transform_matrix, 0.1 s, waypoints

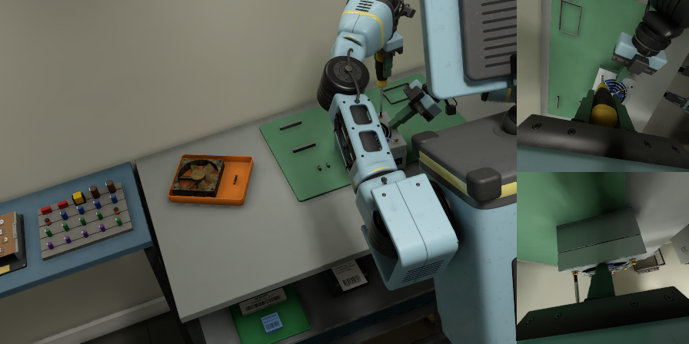R 553 22 113, 2 81 -59, -100 2 0, 0. L 609 35 265, 0 -1 -100, -100 -10 0, 31. Base. Camera -572 575 1235, 69 -10 -71, -26 -96 -13
right matrix: -0.014 -1.000 0.019 0.553 -0.592 0.024 0.805 0.022 -0.806 0.000 -0.592 0.113; gripper: 0.000
left matrix: 0.096 -0.995 -0.003 0.609 -0.995 -0.096 -0.007 0.035 0.007 0.004 -1.000 0.265; gripper: 0.031
base: 0.000 0.000 0.000

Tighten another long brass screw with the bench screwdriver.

right matrix: -0.022 -1.000 0.017 0.553 -0.605 0.027 0.796 0.021 -0.796 0.007 -0.605 0.105
left matrix: -0.606 -0.795 -0.005 0.608 -0.795 0.606 -0.007 0.036 0.008 0.000 -1.000 0.262; gripper: 0.000
